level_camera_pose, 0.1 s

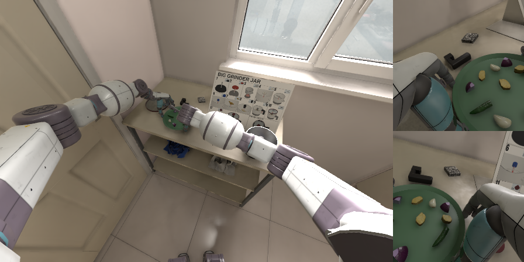R -34 684 617, -21 97 15, 61 1 79, 63, tips 15 1 153, 19 114 154, 8 54 93. L -191 683 729, 21 96 -16, -56 -1 -83, 56, tips 15 -7 153, 19 -113 155, 8 -54 84. Base. Camera 1524, 0 78 63, 100 0 0
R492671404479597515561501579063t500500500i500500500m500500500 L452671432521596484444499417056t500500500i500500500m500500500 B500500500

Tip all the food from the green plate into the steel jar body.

R491672405469592522561501579047t507513501i503486501m500499496 L454672432531592476443498418042t507496501i503508501m500500496
